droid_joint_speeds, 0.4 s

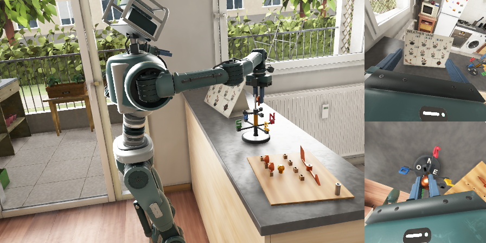R joints 93 7 -89 55 -89 94 13, 573 -38 181, 0 -1 -100, 58 -82 1, 17. L joints -42 45 96 118 104 -73 159, 275 554 371, 95 -7 -29, -7 -100 0, 110. Torso joints 483. Base. Camera -75 -1347 612, 19 92 -33, 97 -23 -9

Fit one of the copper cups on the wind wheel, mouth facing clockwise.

[-0.01, -0.05, -0.01, -0.09, -0.01, -0.01, -0.05, 1.00, 0.00, 0.00, 0.00, 0.00, 0.00, 0.00, 0.00, 0.00, 0.000, 0.000, 0.000, 0.000]
